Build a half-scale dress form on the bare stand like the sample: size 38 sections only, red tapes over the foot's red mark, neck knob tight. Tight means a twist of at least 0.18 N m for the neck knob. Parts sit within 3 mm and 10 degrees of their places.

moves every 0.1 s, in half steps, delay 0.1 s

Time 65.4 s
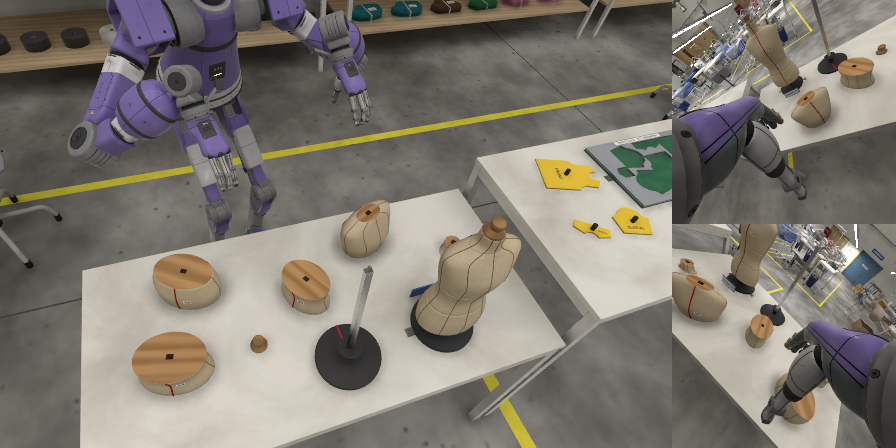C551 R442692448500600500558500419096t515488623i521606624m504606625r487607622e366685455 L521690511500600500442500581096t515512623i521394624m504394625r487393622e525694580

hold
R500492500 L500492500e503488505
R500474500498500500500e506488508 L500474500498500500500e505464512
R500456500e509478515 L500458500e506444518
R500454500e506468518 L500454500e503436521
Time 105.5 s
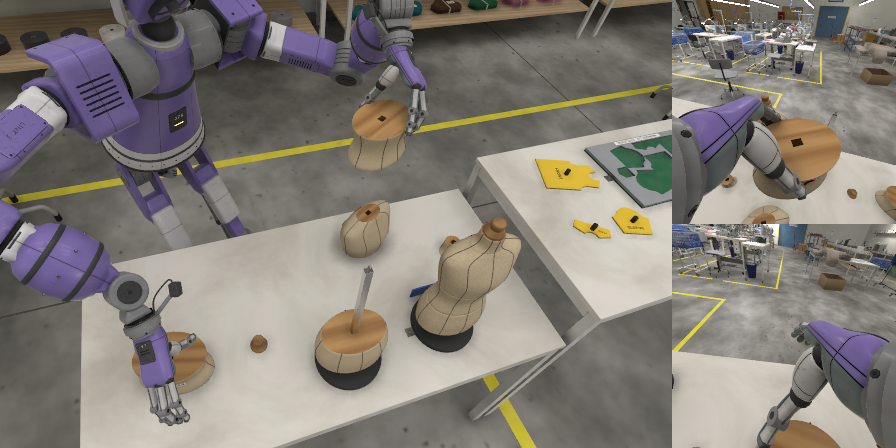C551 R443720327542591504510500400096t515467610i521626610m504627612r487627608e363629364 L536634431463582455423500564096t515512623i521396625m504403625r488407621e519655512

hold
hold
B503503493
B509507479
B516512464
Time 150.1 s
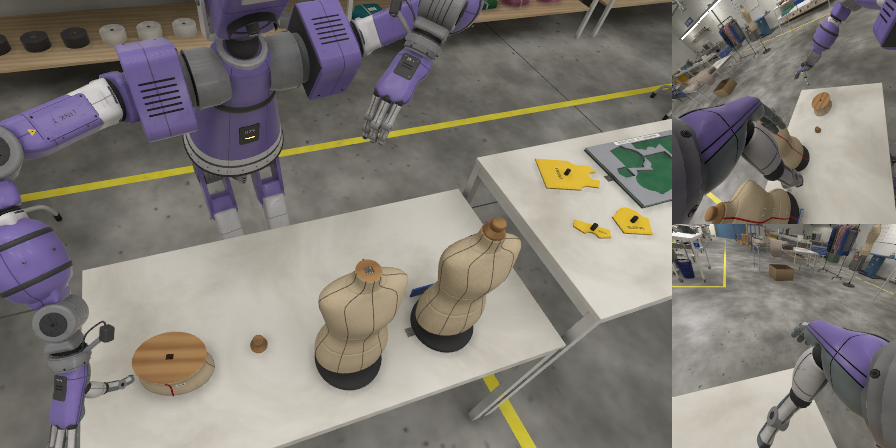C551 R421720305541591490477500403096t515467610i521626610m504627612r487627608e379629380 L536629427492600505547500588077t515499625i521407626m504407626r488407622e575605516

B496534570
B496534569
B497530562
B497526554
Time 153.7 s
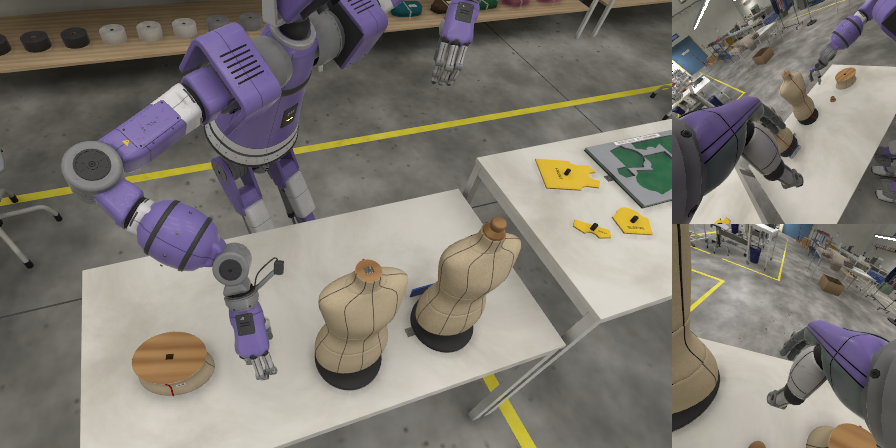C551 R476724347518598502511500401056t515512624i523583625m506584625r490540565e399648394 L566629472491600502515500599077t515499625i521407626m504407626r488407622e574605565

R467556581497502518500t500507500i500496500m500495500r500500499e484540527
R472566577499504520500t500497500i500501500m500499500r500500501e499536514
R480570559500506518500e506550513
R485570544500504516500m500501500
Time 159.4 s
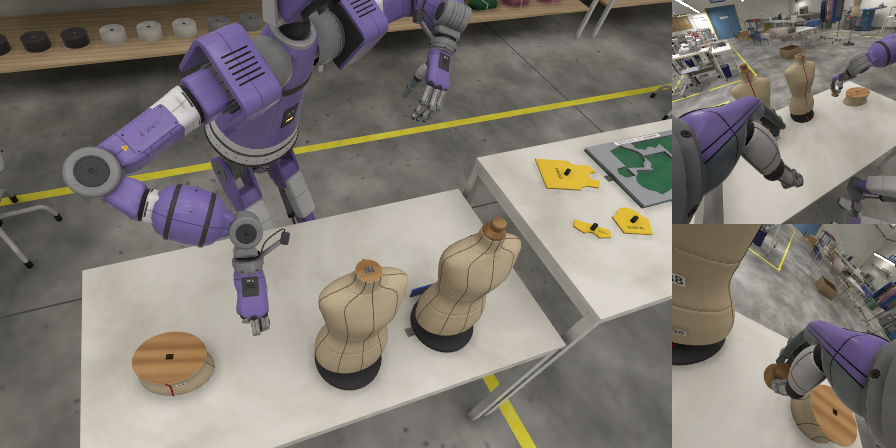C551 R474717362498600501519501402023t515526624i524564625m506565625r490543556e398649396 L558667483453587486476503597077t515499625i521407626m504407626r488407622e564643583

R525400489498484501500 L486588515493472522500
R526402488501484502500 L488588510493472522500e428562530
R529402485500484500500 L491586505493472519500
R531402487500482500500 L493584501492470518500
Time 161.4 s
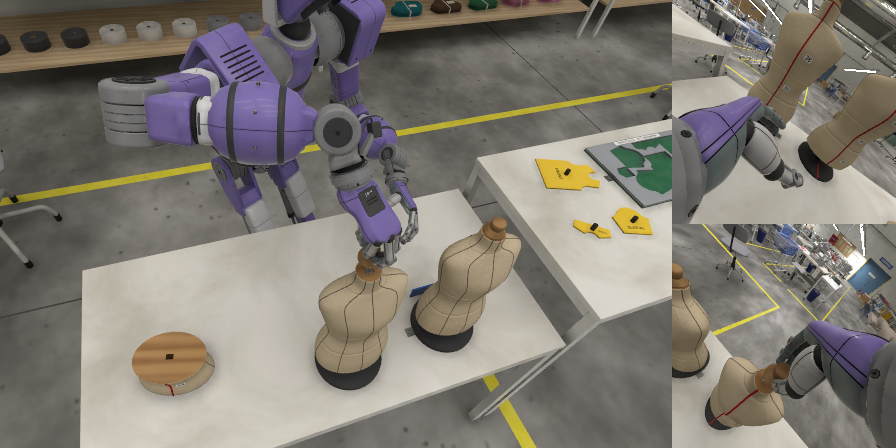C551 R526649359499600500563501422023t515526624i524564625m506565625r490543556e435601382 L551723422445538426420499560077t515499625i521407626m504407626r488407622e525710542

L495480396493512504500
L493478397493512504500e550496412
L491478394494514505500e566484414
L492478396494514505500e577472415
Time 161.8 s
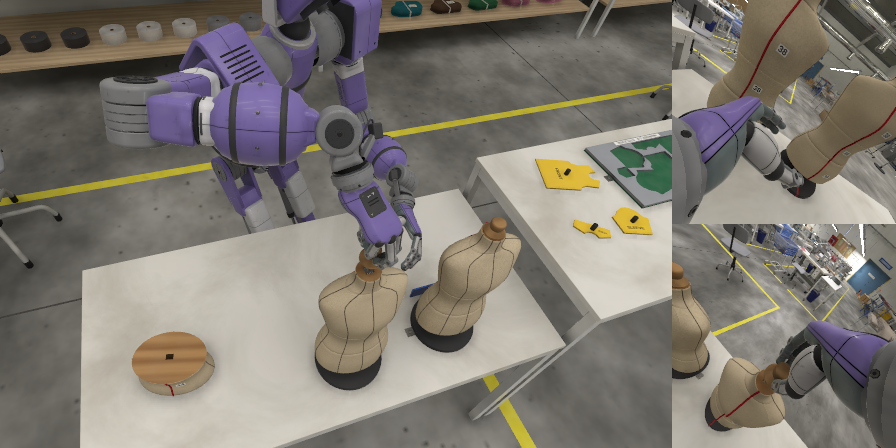C551 R526649359500600500563500422023t515526624i524564625m506565625r490543556e435601382 L549719402437533430426500567077t515499625i521407626m504407626r488407622e536709522

L490478400495514504500e581462417
L489480404495514504500e570456413
L487484414497510505500e537462415
Rt502514497r500501500 L484488424498508504500e509472421
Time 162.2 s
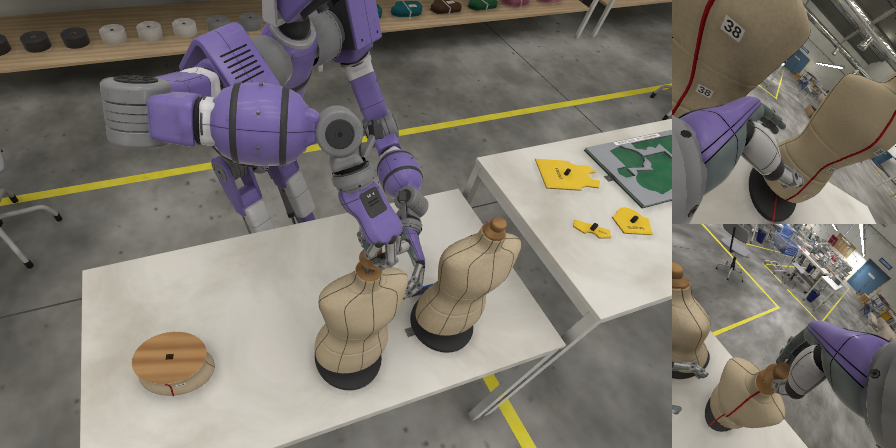C551 R526649359500600500563500422023t515526624i524564625m506565625r490543556e435601382 L545715382429528436433500574077t515499625i521407626m504407626r488407622e549701504

L480494440497506503500
L480500459
L488500476498500501500
hold
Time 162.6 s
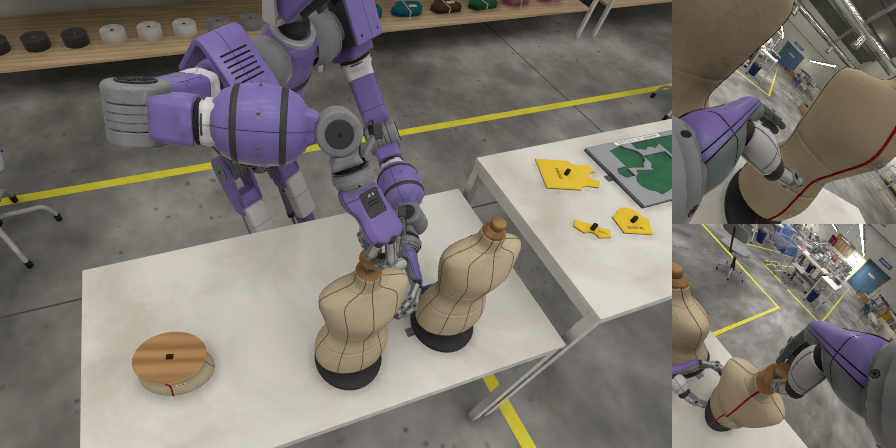C551 R526649359500600500563500422023t515526624i524564625m506565625r490544556e435601382 L541714372426526438435500576077t515499625i521407626m504407626r488407622e547699493

hold
hold
L500500500
R500502500 L496502495t500506500i500495500m500495500r500494500
R500506500 L485506486t500511499i500489499m500489499r500491500
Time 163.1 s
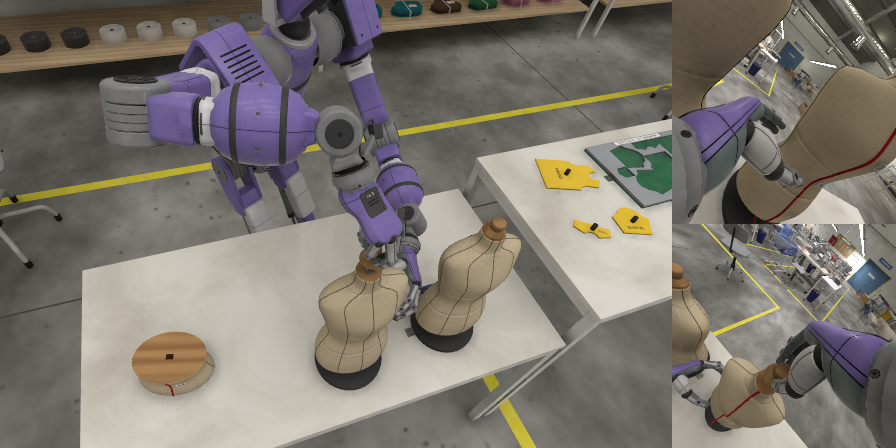C551 R526649359500600500563500422023t515526624i524564625m506565625r490544556e435601382 L541714372427526437435500576077t515499625i521407626m504407626r488407622e546698493

R500508500 L473510478t500515497i500485497m500484498r500484498
R502510499 L465510472t500517493i500484493m500483495r500484495
R502510499 L467510471t499514493i500487493m500486494r500488495e491490474
R500508500 L472510474t500509495i500492495r500491495e502486475
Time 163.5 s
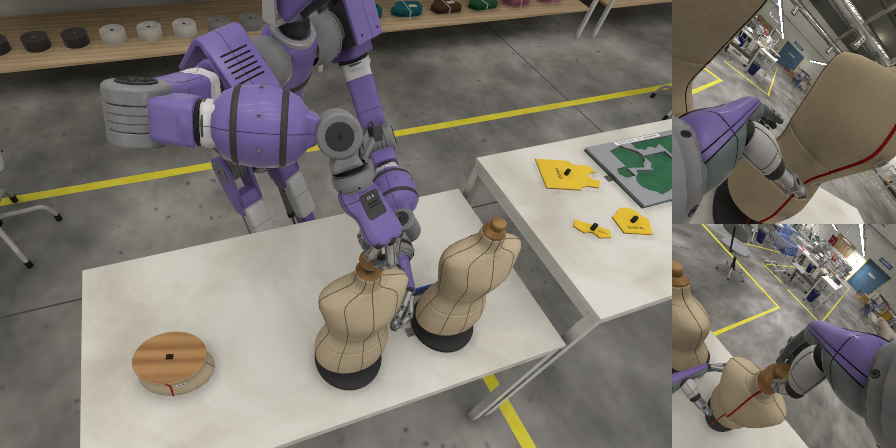C551 R526651359500600500563500422023t515526624i524564625m506565625r490544556e435601381 L535716367426526437435500576096t515517621i521390622m504389623r488389619e543697488

R500506500 L477508480e501486480
R500506500 L481506484e498490483
R500506500 L488504489
L493504495
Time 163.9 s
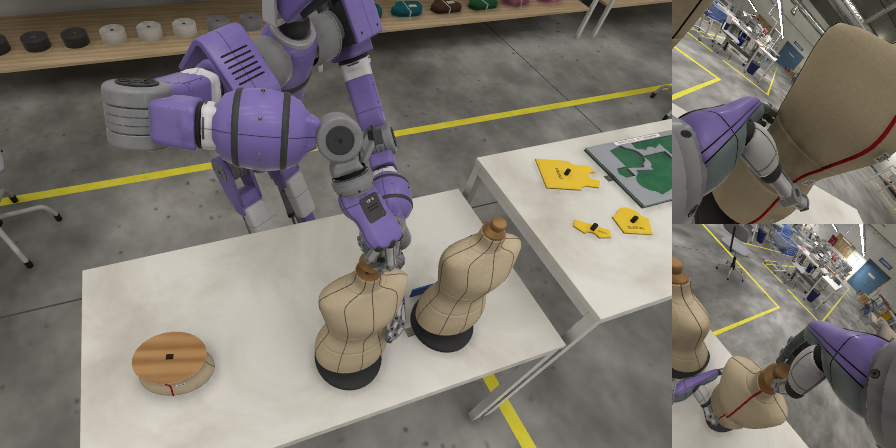C551 R526652359500600500563500422023t515526624i524564625m506565625r490544556e435602381 L531717363426526437435500576096t515523617i521384618m504383619r488383615e543695484

R500500500
hold
L500500500
Lt500496502i500505503m500505503r500504503
Lt500495502
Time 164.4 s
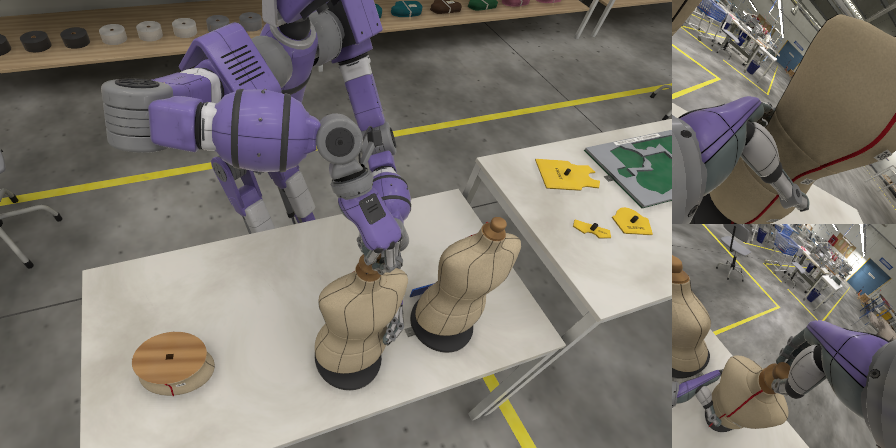C551 R526652359500600500563500422023t515526624i524564625m506565625r490544556e435602381 L530718362427526437435500576096t515521618i521386619m504385620r488384617e542695484

Lt500496502i500506503m500505503r500505503
Lt500498502i500505503m500505503r500505503
Lt500499501i500505503m500505503r500505503
Lm500505503r500505503
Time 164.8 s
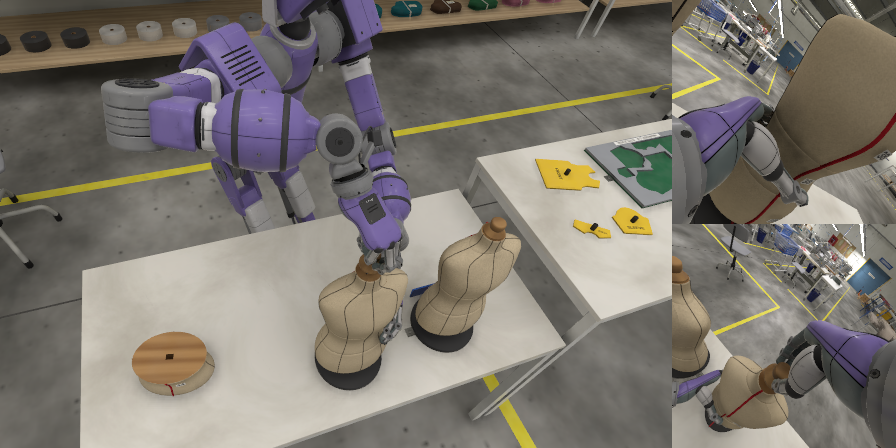C551 R526652359500600500563500422023t515526624i524564625m506565625r490544556e435602381 L530717362427526437435500576096t515518620i521391623m504391624r488390620e542695484

Lt500495502i500506502m500505501r500505502
Lt500495503i500501501m500506501r500506501
Lm500505500r500505500
Lt500496502m500505500r500505500
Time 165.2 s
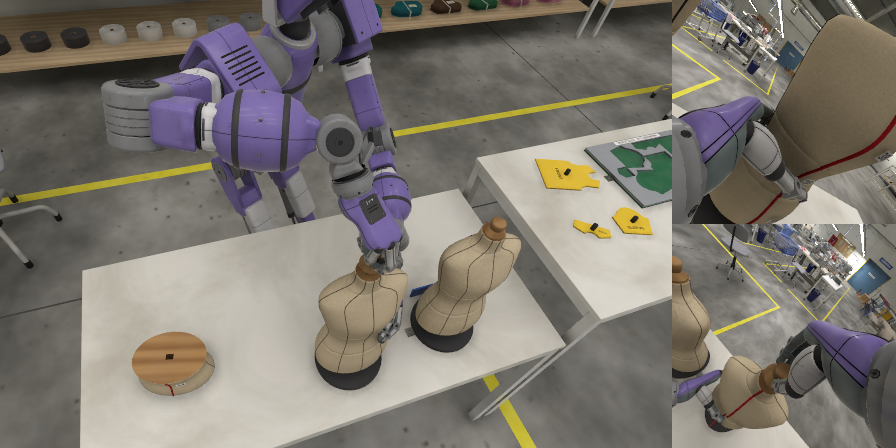C551 R526652358500600500563500422023t515526624i524564625m506565625r490544556e435602381 L531717362427526437435500576096t515514622i521393624m504397625r488395621e542695484

Lt500495502m500500499r500499500
Lm500499500
Lt500497501
Lt500495501
Lt500494500
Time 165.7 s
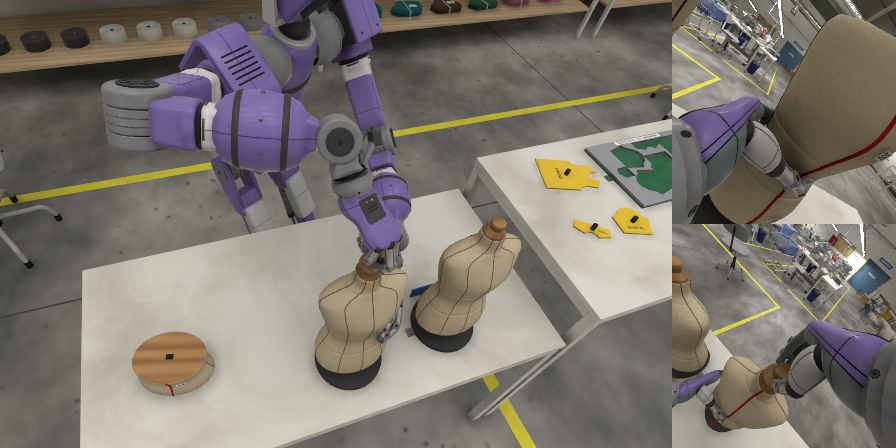C551 R526652359500600500563500422023t515526624i524564625m506565625r490544556e435602381 L530717362426526437435500576096t515508624i521393623m504396625r488394621e542695484

Lt500495500
Lt500497500
Lt500495500
hold
Lt500498500i500502500m500501500r500501500
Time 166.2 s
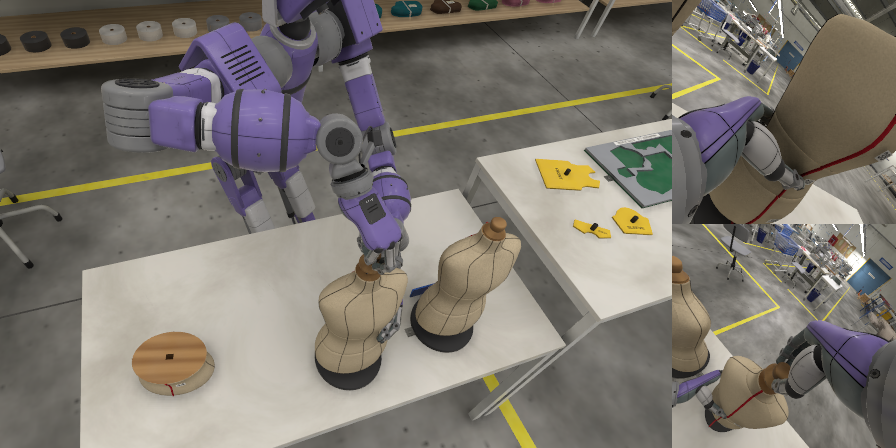C551 R526652359500600500563500422023t515526624i524564625m506565625r490544556e435602381 L530717362426526437435500576092t515502624i521392623m504396625r488394621e542695484

Lt500487502i500509503m500505501r500503501
Lt501474501i500515504m500509501r500504501
Lt501468500i500516504m500511501r500505501
Lt501468499
Lt501467498i500515504m500511500
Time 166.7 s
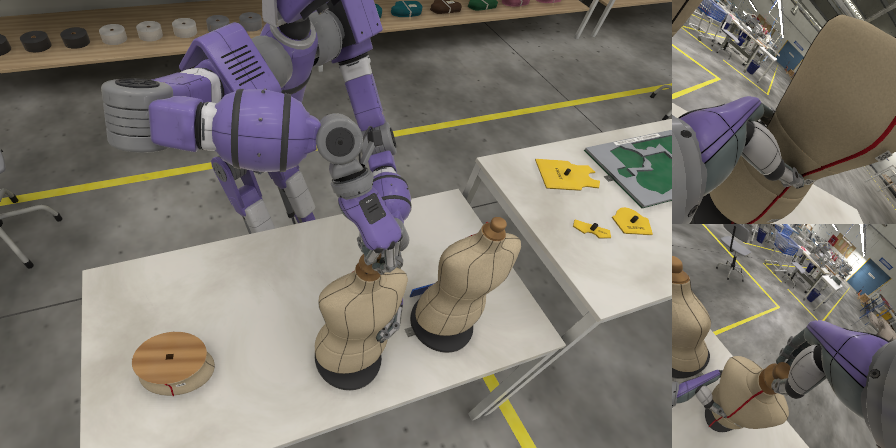C551 R526652359500600500563500422023t515526624i524564625m506565625r490544556e435602381 L531717362426526437435500576088t515500625i521396625m504399626r488396622e542695484

Lr500505501
Lm500510500
R500502500
R497506500
R497510500499500498500
R500510500
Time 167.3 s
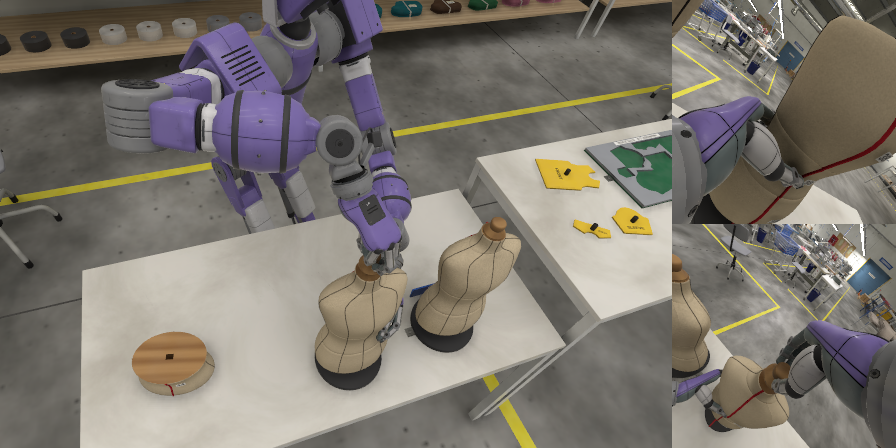C551 R526654358500600500563500422023t515526624i524564625m506565625r490544556e435602381 L531717362427526437435500576088t515501625i521395625m504399625r488397622e542695484

R500508500
R500508500
R500506500
R498508501
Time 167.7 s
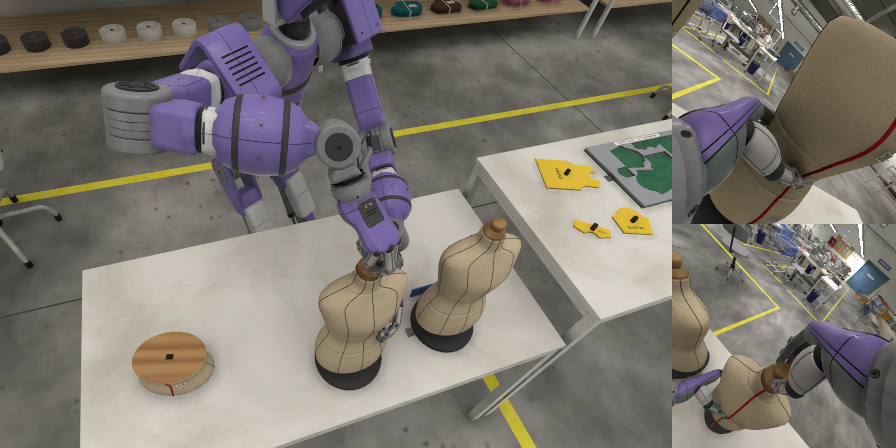C551 R526655359500600500563499422023t515526624i524564625m506565625r490544556e435603381 L531717362427526437435500576088t515501625i521395625m504399625r488397622e542695484

R499510498
R499510498
R500504500
R500502500
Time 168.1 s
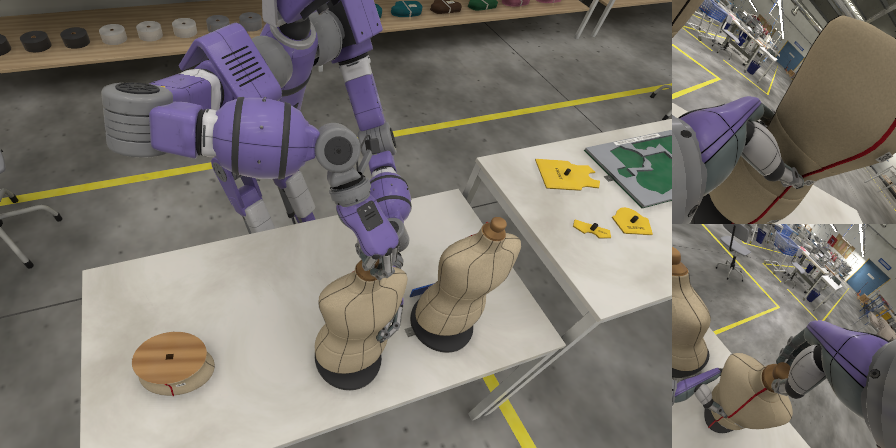C551 R526657358500600500563499422023t515526624i524564625m506565625r490544556e435603381 L531717362427525437435500576088t515501625i521395625m504399625r488397622e542695484

R500504500
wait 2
R500502500500516500500t503516495m499493497
R500502500500536500500t503518495i499492498m499492497
R501502502500562500500
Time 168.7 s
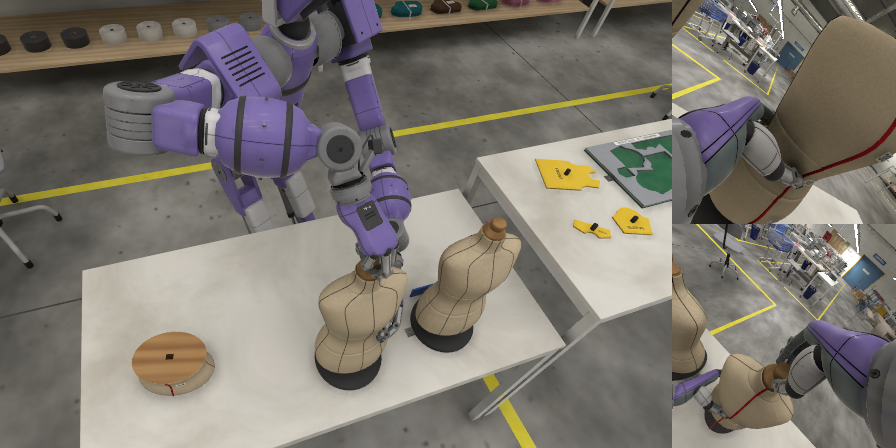C551 R526657358500600500553500415022t515527624i524564625m506565625r490544556e437601381 L531717362427525437435500576088t515501625i521395625m504399625r488397622e542695484

R501502502500584500500e574462510
R500502500500594500500
R500502500500598500500e596480510 Lt503466498i500515503r500503501
R501502502498598501500e595498506
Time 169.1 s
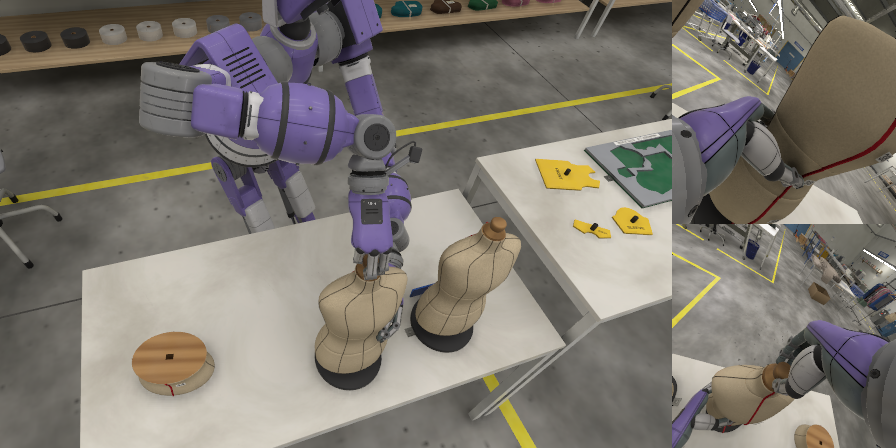C551 R526657358501600500490500401022t515527624i524564625m505565625r490544556e453595383 L531717362427525437435500576088t515501625i521395624m504399625r488397622e542695484

R500502503498596501500
R500502503500580500500
R500502503501558502500e552510505
R500502503501532502500
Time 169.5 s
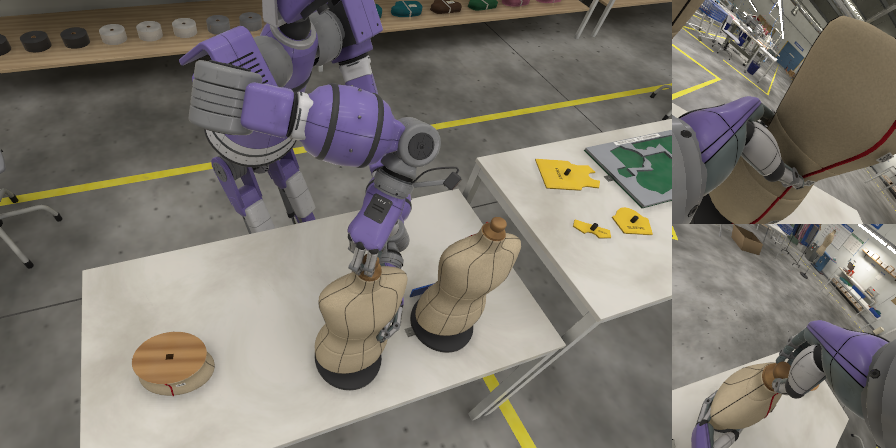C551 R526657358500600500435500424022t516528624i524565626m505565625r490544556e468596385 L531717362427526437435500576089t515501625i520395624m504400625r488397622e542695484

R501502502500512500500
hold
hold
Rt501508498i499495499m500496499
R500502500500494500500t501500500i500499500m500499500
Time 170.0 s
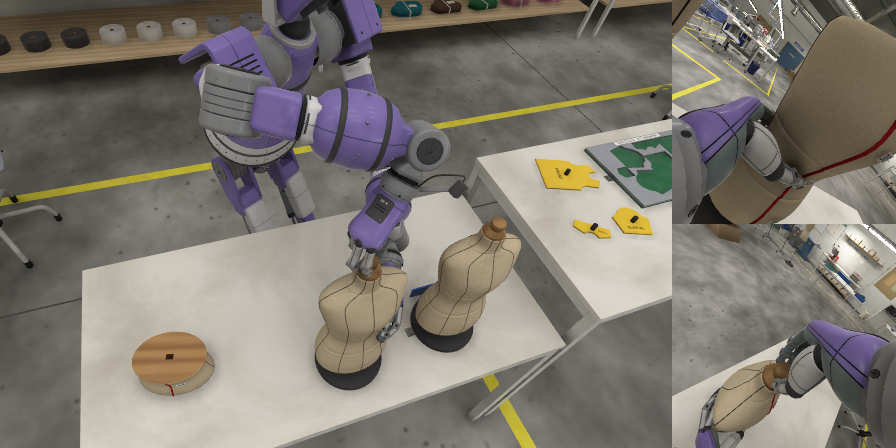C551 R526657358500600500433500426022t515528624i524565626m505565625r490544556e469596385 L531717362427526437435500576089t515501625i520395624m504400625r488397622e542695484

R500502500500478500500t500499500i500501500m500501500
R500502500500460500500t500498500i500502500m500502500
R497502500500434500500t500498500i500502500m500502500e443506486
R497500500500412500500t500497500i500503500m500502500
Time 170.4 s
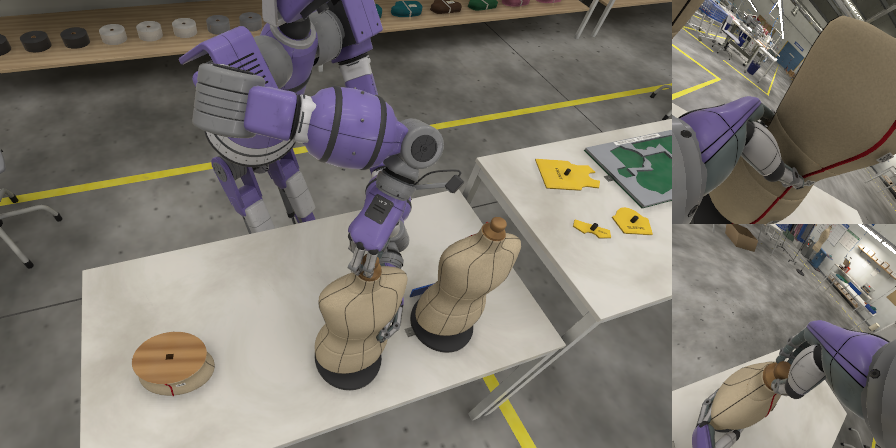C551 R526657358500600500450500413026t516526624i524566626m505567625r490544556e462596383 L531717362427526437435500576089t515501625i520395624m504400625r488397622e542695484

R497500500500400500500t500496500i500505500m500504500r500498504 Li501515504m499508500r499502500
R498498501500398500500m501504500r500497506
R498500501500400500500r500497507
R500500500500400500500r500499505e413550488
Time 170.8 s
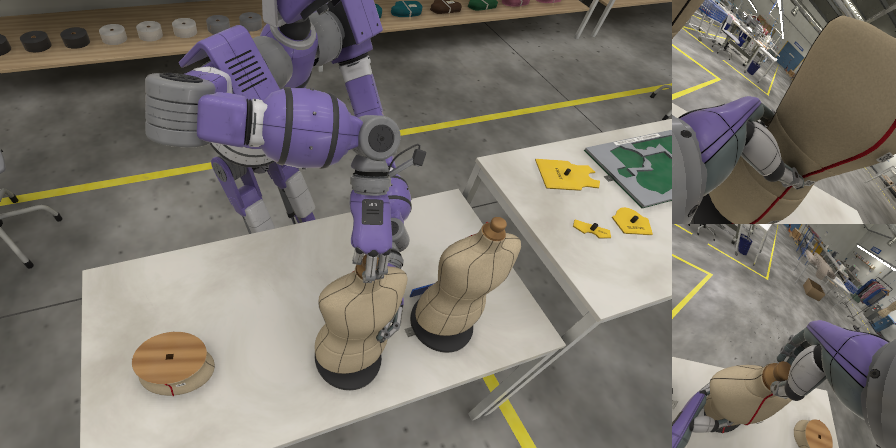C551 R526657358499600500521500402034t516522624i524571626m506571625r490541560e443601380 L531717362427526437435500576088t515501625i521396625m504400625r487397622e543696484

R499500498502400499500r500500504
R499502498502400499500
R499500498502404499500r500500502
R499500498502408499500
